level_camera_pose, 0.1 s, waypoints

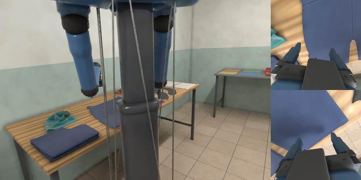R 136 447 1364, 0 100 0, 95 1 30, 94. L -307 355 1225, 0 100 0, 95 1 30, 94. Base. Camera 505, -1 26 97, 100 5 0
R534612591500600500595501530094 L423589556500600500595501530094 B500500500

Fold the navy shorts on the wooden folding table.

R533611590500600500595500531094 L422588555500600500595500531094 B500501500
